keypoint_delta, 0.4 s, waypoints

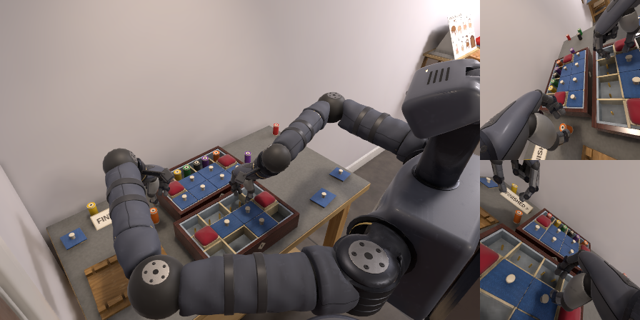R 11 662 695, -3 100 -1, -64 -1 77, 28, tips 15 25 124, 24 68 125, 6 68 125, -10 40 65, -21 39 57. L -228 624 646, -1 100 0, -23 0 -97, 28, tips 15 -26 124, 24 -69 125, 6 -69 126, -10 -40 66, -22 -39 59. Base. Camera 776, 0 60 80, 100 0 0

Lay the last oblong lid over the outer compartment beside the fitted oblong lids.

R574468623504501498499501506t500500500i500500500m500500500r500500501l500500503 L632513537500501507501500497t500500500i500500500m500500500r500500499l500500500 B500500500
